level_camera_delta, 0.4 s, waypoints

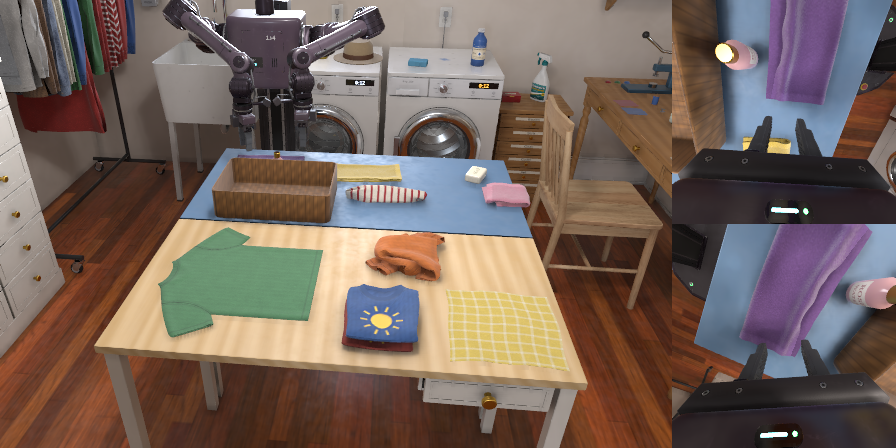R -316 784 1854, 0 100 0, 48 0 -88, 49. L -109 761 1836, 0 100 -1, 5 1 100, 34. Base. Camera 870, 0 51 86, 100 0 0

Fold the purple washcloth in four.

R517499505500470500504 L515487502500500500500 B500500500
